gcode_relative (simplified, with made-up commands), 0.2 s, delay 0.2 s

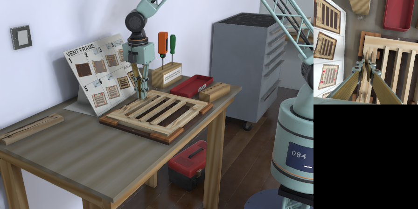R 306 -703 55, -6 0 -100, 0 100 0, 7. Camera 1458 132 627, -77 -50 -40, -54 84 -1

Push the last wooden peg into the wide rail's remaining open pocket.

G91 G1 X3.2 Y-0.3 Z2.0 A0.0 B-0.1 C-0.1 S17.2
